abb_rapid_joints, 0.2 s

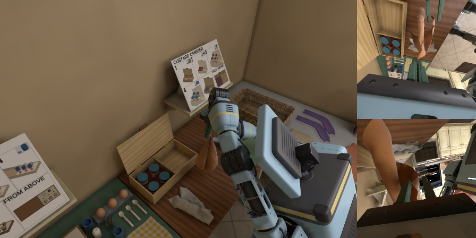R joints 97 30 -61 85 -44 71 -70, 508 -11 164, -36 90 -25, -93 -38 0, 30. L joints 164 -6 -115 43 125 -115 -49, 550 58 374, 1 31 -95, -100 0 -1, 2. Torso joints 337. Base. Camera 132 733 1141, 51 -57 -65, -74 -67 0
T_ROB_R: MoveAbsJ [97.1,30.1,-60.5,84.7,-43.9,70.7,-70.3], vmax, fine, tool0;
T_ROB_R: g_MoveTo 29.7;
T_ROB_L: MoveAbsJ [163.8,-6.3,-115.2,42.6,124.6,-115.3,-49.3], vmax, fine, tool0;
T_ROB_L: g_MoveTo 1.7;
Set_torso [337.2];
Set_base [0.0,0.0,0.0];

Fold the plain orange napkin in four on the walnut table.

T_ROB_R: MoveAbsJ [97.0,29.8,-60.7,84.9,-44.2,70.1,-70.1], vmax, fine, tool0;
T_ROB_L: g_MoveTo 0.2;
